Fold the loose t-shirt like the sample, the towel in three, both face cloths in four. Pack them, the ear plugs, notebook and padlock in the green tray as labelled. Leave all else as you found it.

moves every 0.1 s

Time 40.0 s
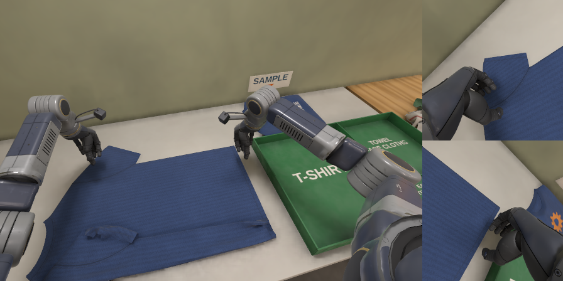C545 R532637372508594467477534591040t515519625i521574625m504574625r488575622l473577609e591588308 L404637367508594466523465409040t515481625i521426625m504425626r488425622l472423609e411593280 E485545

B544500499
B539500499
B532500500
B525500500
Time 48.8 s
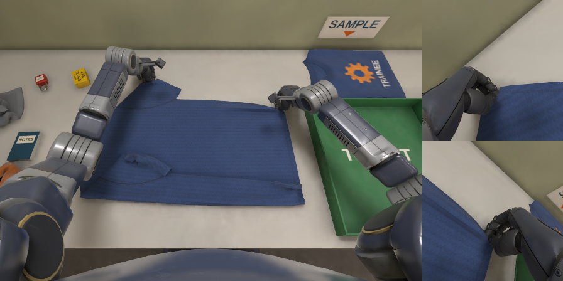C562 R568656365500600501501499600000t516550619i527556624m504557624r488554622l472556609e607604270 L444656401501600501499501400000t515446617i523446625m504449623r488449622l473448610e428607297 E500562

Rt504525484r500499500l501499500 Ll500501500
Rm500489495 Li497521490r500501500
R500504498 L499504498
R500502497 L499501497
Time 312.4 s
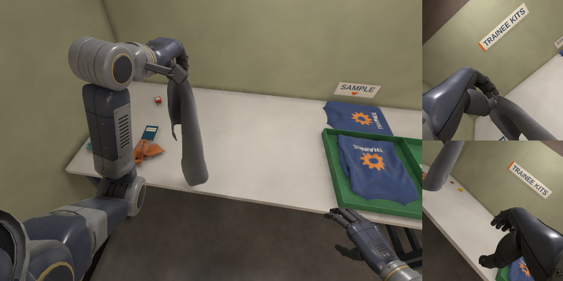C550 R587647295488587549479450584070t515505624i521589626m504589625r487590621l472592608e533630222 L484572368517588544468547418000t515457622i521441626m504443625r487447622l472446609e451612306 E510550

hold
hold
hold
hold
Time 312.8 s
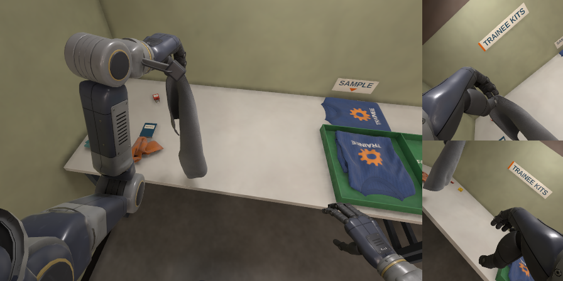C550 R586647296488587549479450584070t515505624i521589626m504589625r487590621l472592608e533630222 L483572368516588544469547418000t515457622i521441626m504443625r487447622l472446609e450612306 E510550

hold
hold
hold
hold
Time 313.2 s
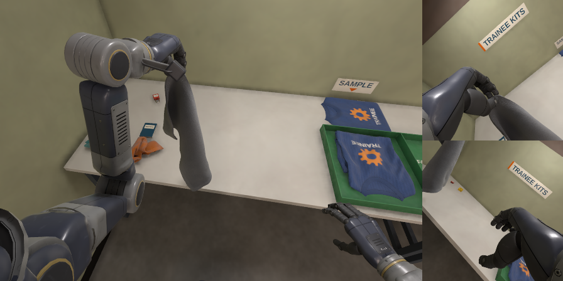C550 R586647296488587549479450584070t515505624i521589626m504589625r487590621l472592608e533630222 L483572368516588544469547418000t515457622i521441626m504443625r487447622l472446609e450612306 E510550

hold
hold
hold
hold
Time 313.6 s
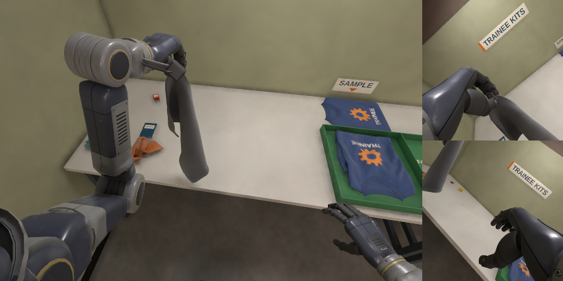C550 R586647296488587549479450584070t515505624i521589626m504589625r487590621l472592608e533630222 L483572368516588544469547418000t515457622i521441626m504443625r487447622l472446609e450612306 E510550

hold
hold
hold
hold
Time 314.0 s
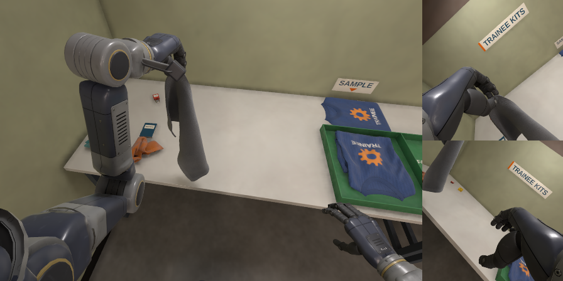C550 R586647296488587549479450584070t515505624i521589626m504589625r487590621l472592608e533630222 L483572368516588544469547418000t515457622i521441626m504443625r487447622l472446609e450612306 E510550

hold
hold
hold
hold
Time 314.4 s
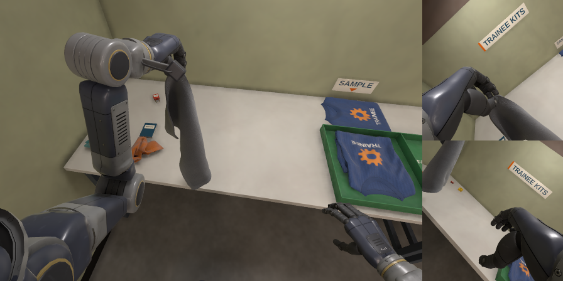C550 R586647296488587549479450584070t515505624i521589626m504589625r487590621l472592608e533630222 L483572368516588544469547418000t515457622i521441626m504443625r487447622l472446609e450612306 E510550

hold
hold
hold
hold
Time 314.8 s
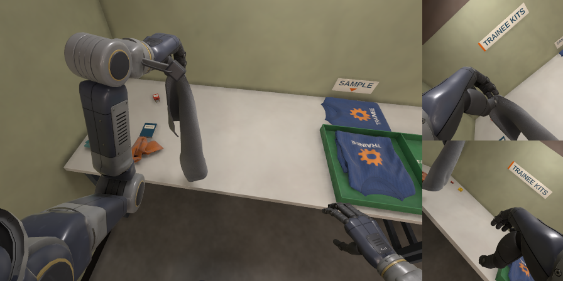C550 R586647296488587549479450584070t515505624i521589626m504589625r487590621l472592608e533630222 L483572368516588544469547418000t515457622i521441626m504443625r487447622l472446609e450612306 E510550

hold
hold
hold
hold
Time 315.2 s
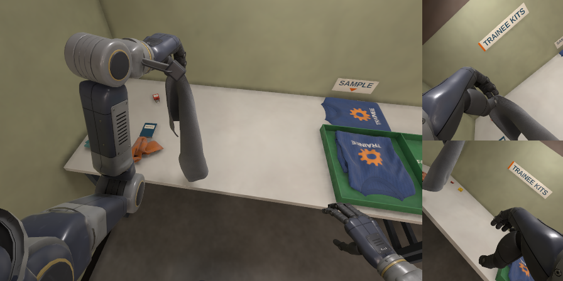C550 R586647296488587549479450584070t515505624i521589626m504589625r487590621l472592608e533630222 L483572368516588544469547418000t515457622i521441626m504443625r487447622l472446609e450612306 E510550

hold
hold
hold
hold
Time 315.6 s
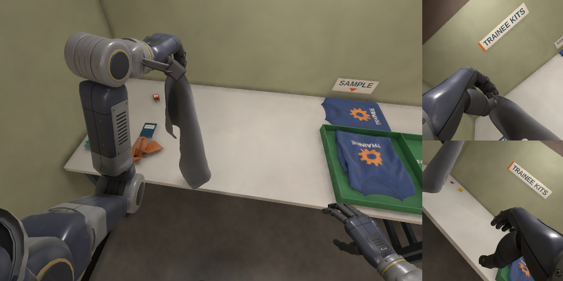C550 R586647296488587549479450584070t515505624i521589626m504589625r487590621l472592608e533630222 L483572368516588544469547418000t515457622i521441626m504443625r487447622l472446609e450612306 E510550

hold
hold
hold
hold
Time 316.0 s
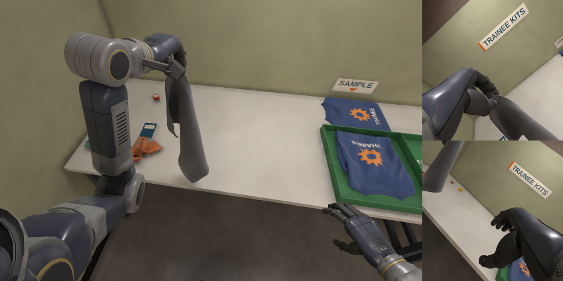C550 R586647296488587549479450584070t515505624i521589626m504589625r487590621l472592608e533630222 L483572368516588544469547418000t515457622i521441626m504443625r487447622l472446609e450612306 E510550

hold
hold
hold
hold
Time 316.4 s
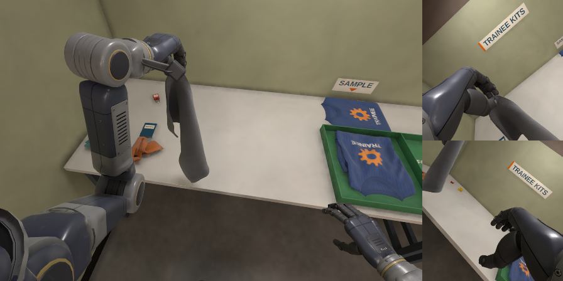C550 R586647296488587549479450584070t515505624i521589626m504589625r487590621l472592608e533630222 L483572368516588544469547418000t515457622i521441626m504443625r487447622l472446609e450612306 E510550

hold
hold
hold
hold
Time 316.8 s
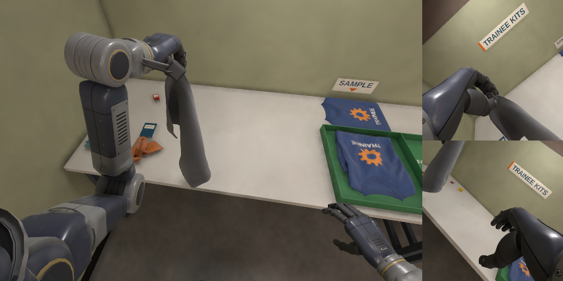C550 R586647296488587549479450584070t515505624i521589626m504589625r487590621l472592608e533630222 L483572368516588544469547418000t515457622i521441626m504443625r487447622l472446609e450612306 E510550

hold
hold
hold
hold
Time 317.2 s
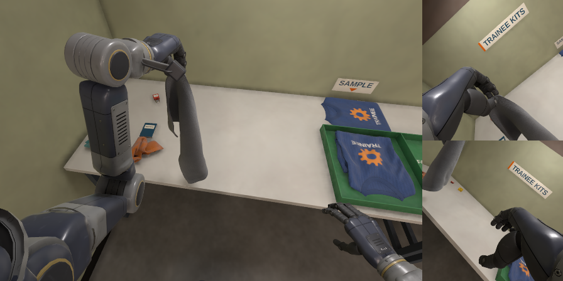C550 R586647296488587549479450584070t515505624i521589626m504589625r487590621l472592608e533630222 L483572368516588544469547418000t515457622i521441626m504443625r487447622l472446609e450612306 E510550

hold
hold
hold
hold
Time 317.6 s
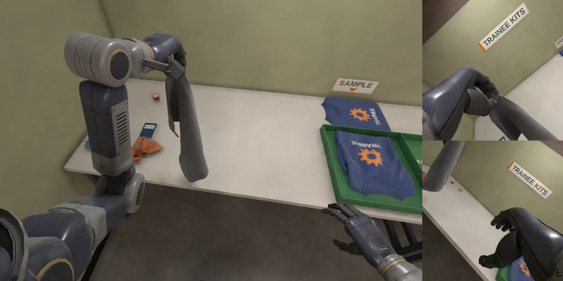C550 R586647296488587549479450584070t515505624i521589626m504589625r487590621l472592608e533630222 L483572368516588544469547418000t515457622i521441626m504443625r487447622l472446609e450612306 E510550

hold
hold
hold
hold
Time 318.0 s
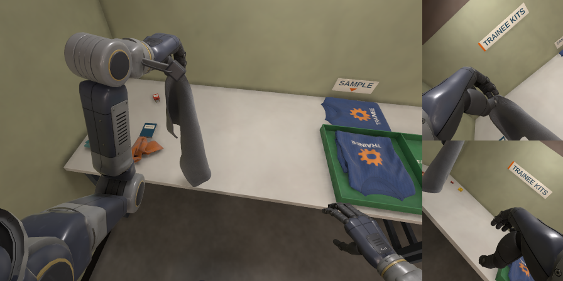C550 R586647296488587549479450584070t515505624i521589626m504589625r487590621l472592608e533630222 L483572368516588544469547418000t515457622i521441626m504443625r487447622l472446609e450612306 E510550

hold
hold
hold
hold
